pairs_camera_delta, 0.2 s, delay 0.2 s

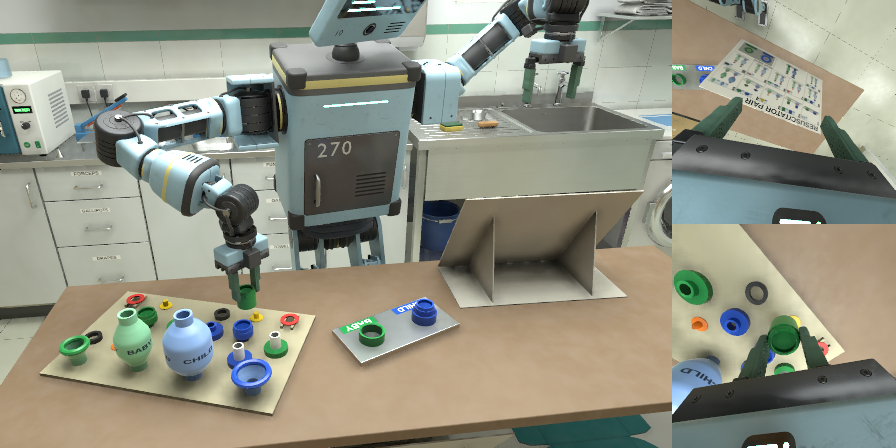R -200 148 1108, 1 90 44, 68 -32 66, 42. L 490 -297 1145, 1 90 44, 95 -14 27, 110. Base. Camera 700, -1 -90 -43

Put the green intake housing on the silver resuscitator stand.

R: position x=+100 y=+7 z=-28 rotation rx=-0.1 ry=+0.1 rz=-0.2 grip=-10 | L: position x=+0 y=+0 z=+0 rotation rx=+0.0 ry=+0.0 rz=+0.1 | base forward=+0 left=+0 turn_left=+0.0
